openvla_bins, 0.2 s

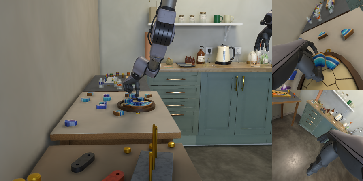R 748 -247 1560, 0 98 20, -5 -20 98, 96, tips 15 -12 123, 26 105 124, 5 106 125, -16 106 122, -40 102 103. L -19 34 1519, 0 98 20, 58 16 -80, 26, tips 14 -18 108, 23 -74 109, 5 -45 63, -12 -42 56, -28 -40 52. Base. Camera 375, 0 -98 -20

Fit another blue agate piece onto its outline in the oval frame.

128 128 128 128 128 128 255 128 128 128 128 128 128 128 128 128 128 128 128 128 128 128 129 130 128 128 125 127 28 128 128 128 128 128 128 128 128 128 128 128 128 128 128 128 128 128 128
